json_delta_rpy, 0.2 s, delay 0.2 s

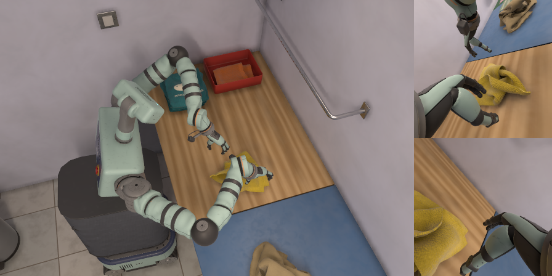R 614 -207 907, 0 0 -100, 100 8 0, 81, tips 14 -8 104, 18 89 104, 3 87 105. L 476 -37 927, -4 3 -100, -86 51 5, 46, tips 13 -10 105, 18 -69 105, 3 -69 106. Base. Camera 249 -884 2265, 12 56 -82, 98 -22 0

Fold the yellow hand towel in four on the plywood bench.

{"right": {"position": {"x": 1.5, "y": 1.7, "z": -4.7}, "rotation": {"roll": 0.0, "pitch": 0.0, "yaw": -1.8}, "thumb": {"thumb_x": 0.2, "thumb_y": 1.5, "thumb_z": 0.1}, "index": {"index_x": 0.1, "index_y": -3.8, "index_z": 0.9}, "middle": {"middle_x": 0.1, "middle_y": -1.8, "middle_z": 0.1}}, "left": {"position": {"x": -3.1, "y": -10.5, "z": -9.0}, "rotation": {"roll": 0.0, "pitch": -0.2, "yaw": -4.0}, "index": {"index_x": 0.0, "index_y": 1.2, "index_z": 0.0}, "middle": {"middle_x": -0.2, "middle_y": 1.0, "middle_z": 0.0}}}
